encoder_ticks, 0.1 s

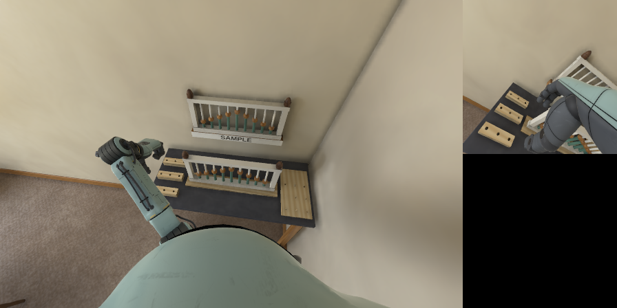R joints -33 25 97 -30 -98 44, 637 249 1116, 0 0 -100, 93 -37 0, 80, tips 19 7 149, 31 106 150, 8 105 150, -13 48 80. Torso joints 830. Base. Head -9 53. Camera 104 -12 1803, 60 -10 -79, -16 -99 0
1678,2337,3154,1709,935,2546,80,19,7,149,31,106,150,8,105,150,-13,48,80,830,0,0,2048,1944,2646

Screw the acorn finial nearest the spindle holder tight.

1668,2322,3151,1729,967,2523,80,19,6,149,31,106,150,8,105,150,-13,49,79,830,0,0,2048,1945,2647
